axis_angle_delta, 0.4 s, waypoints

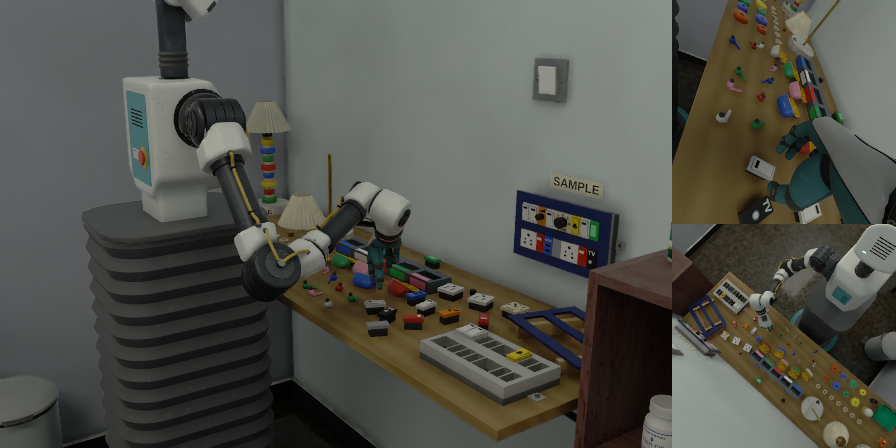R 368 -249 88, 0 0 -100, 45 89 0, 37, tips 15 21 125, 24 73 126, 6 73 125, -10 40 66, -22 39 59. Base. Camera -558 -1602 682, 50 83 -27, 86 -52 -1

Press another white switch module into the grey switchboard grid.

position: -0.1 1.1 -2.0; rotation: -0.06 0.08 0.99 4.5; gripper: 3.7; thumb: 0.0 -0.1 0.0; middle: 0.1 0.1 0.0; ring: 0.0 0.0 -0.1; little: 0.1 0.0 0.0
base: 0.0 0.0 0.0
